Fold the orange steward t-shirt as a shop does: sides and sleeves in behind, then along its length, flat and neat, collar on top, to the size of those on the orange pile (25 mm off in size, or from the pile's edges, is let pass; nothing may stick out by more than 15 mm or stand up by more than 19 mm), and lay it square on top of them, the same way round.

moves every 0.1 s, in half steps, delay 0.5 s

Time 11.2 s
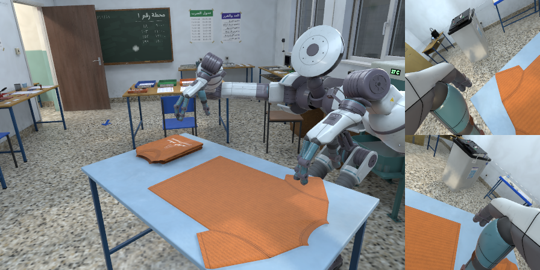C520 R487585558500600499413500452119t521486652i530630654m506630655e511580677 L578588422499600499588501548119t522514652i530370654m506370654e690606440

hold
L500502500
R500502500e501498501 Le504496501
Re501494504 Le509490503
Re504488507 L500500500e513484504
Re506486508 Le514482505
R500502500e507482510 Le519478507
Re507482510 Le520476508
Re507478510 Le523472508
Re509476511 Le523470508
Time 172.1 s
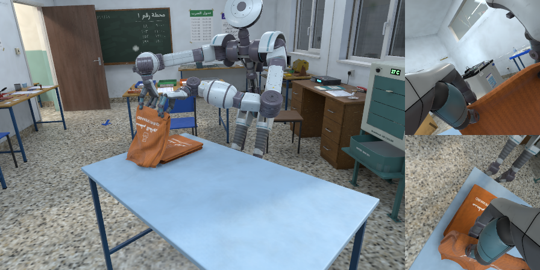C520 R411596640459581459563558552005t521542653i529566655m506568654e413542755 L441596610458582461554557562004t519459654i530435655m506435656e587590610

hold
hold
hold
hold
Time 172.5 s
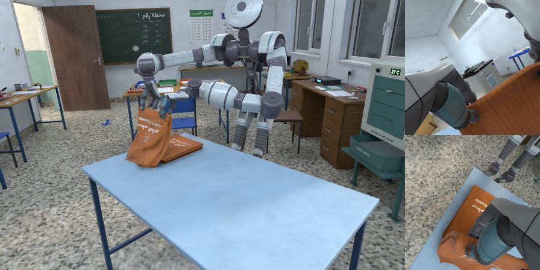C520 R412598641459582459563558552005t521542653i529566655m506568654e413543755 L442597611458582461554557562004t519459654i530435655m506435656e588591611

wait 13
R500500503 L501500501
R500502503 L501502501
R501502504 L503504503
R504504504 L504504504
R507506507 L507506507
R509510508500498500500 L510508507
R512512511 L512512511e510504501
R513514512499500501500 L514514514499500501500e513506501
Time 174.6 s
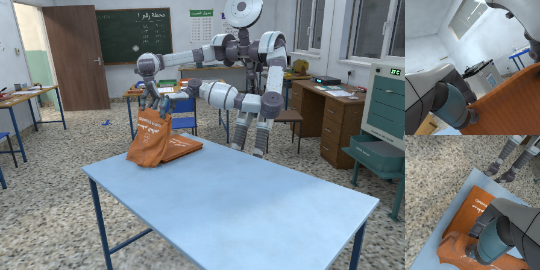C520 R412598641459581459563558552005t521542653i529566655m506568654e413543756 L442598611458582461554557562004t519459654i530435655m506435656e588591611

R516516515 L517518517e514510503
R519522518497500500500 L520522517499498501500e516516507
R520522519497498500500 L520522519
R522524524 L523524522499500501500
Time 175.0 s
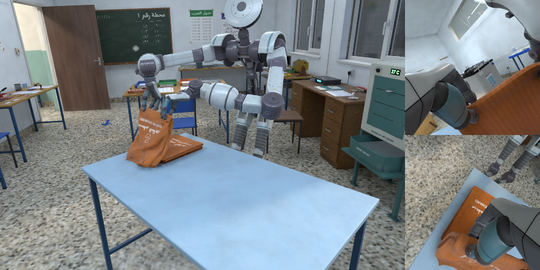C520 R414600643460581458562558553005t521542653i529566655m506568654e412544757 L444600613458582461554557562004t519459654i530435655m506435656e590592611

R523528525499500501500 L525528524497500500500
R525528524499500501500 L525528524
R525526524499500501500 L525528524499498501500e520518508
R523528525499498501500 L525528524497500503500e523516508
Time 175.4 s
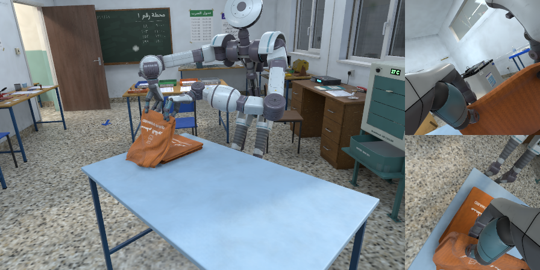C520 R418604646459580457562559552005t521542653i529566655m506568654e412545761 L448604617457581460553558562004t519459654i530435655m506435656e593595612

R523528525497500503500 L526530525497500503500e523518511
R525528524497500503500 L526528525e521520512
R523528525 L525528524499498501500e520518511
R523528525499500501500 L525530524499500501500
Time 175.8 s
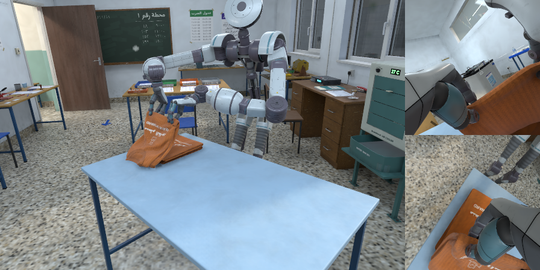C520 R422609651458580456561560551005t521542653i529566655m506568654e412548766 L452609621457580459552559562004t519459654i530435655m506435656e597599614

R523526525497500503500 L525528524497500503500
R526530525 L526528525497500503500
R526530525496498501500 L526530525
R523528522 L525530524496500501500e519514510
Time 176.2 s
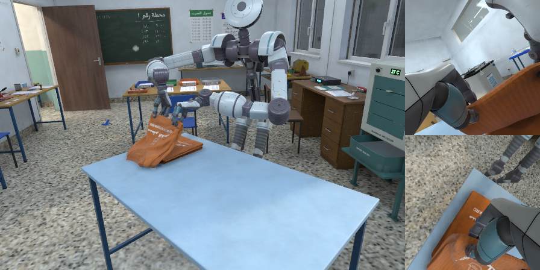C520 R427616656457578455560562550005t521542653i529566655m506568654e413550770 L458616626455579458551561561004t519459654i530435655m506435656e601603616

R522530524497500503500 L523532522496500501500
R525530524 L523530522497500503500
R523530525497500503500 L525530524497500503500
R523530525497500503500 L525530526497500503500
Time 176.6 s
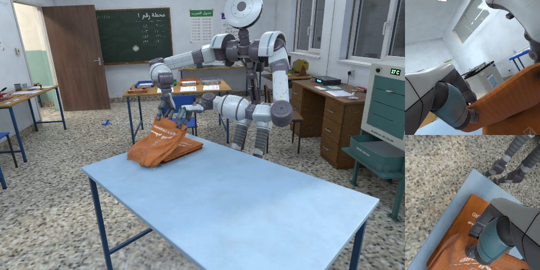C520 R432621661455576453558565549005t521542653i529566655m506568654e413552775 L462621631454578457550563560004t519459654i530435655m506435656e606607619

R523530525496500504500 L523530525496498504500e517514514
R523528525 L525530524e519512512
R523530525497500503500 L523530522497500503500
R525528524496500501500 L525530524497500503500
